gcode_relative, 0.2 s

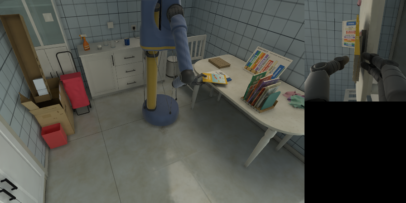R 462 -234 792, 93 37 0, 0 -1 -100, 35, tips 0 -29 177, 15 28 178, -15 28 178. Base. Camera -89 -1807 1754, -2 77 -64, 100 3 1

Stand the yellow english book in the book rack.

G91 G1 X0.0 Y0.0 Z0.0 A0.0 B0.0 C0.0 S30.6
M100 (thumb) 0.0 3.0 -0.4
M100 (index) 0.0 -3.1 -0.1
M100 (middle) 0.0 -3.6 -0.1
